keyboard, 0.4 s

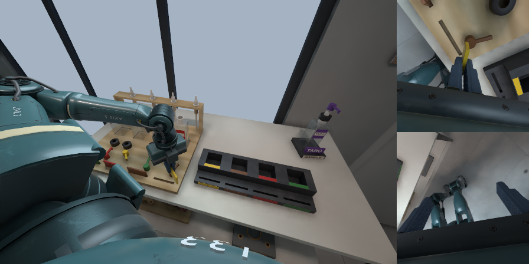R 468 182 -69, 0 100 0, 51 0 -86, 110. L -96 440 324, -1 100 -1, 85 1 53, 5. Base. Head 39 40. Camera 1333, 0 65 76, 100 0 0

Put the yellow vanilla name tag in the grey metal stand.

L> d45 r6 s1 e42 x4
